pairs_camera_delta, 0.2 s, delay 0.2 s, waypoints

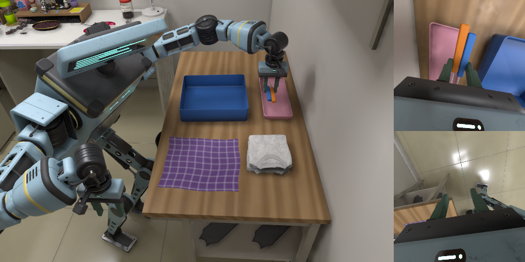R -246 230 893, 6 74 67, -100 -1 9, 52. L 308 -175 1313, 5 74 67, -100 -1 9, 31. Base. Camera 874, -5 -74 -67

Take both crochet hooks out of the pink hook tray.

R: position x=+22 y=-16 z=+18 rotation rx=+0.1 ry=+0.3 rz=+0.0 grip=-20 | L: position x=-77 y=+42 z=-45 rotation rx=+0.0 ry=+0.1 rz=+0.2 grip=-31 | base forward=+0 left=+0 turn_left=+0.0
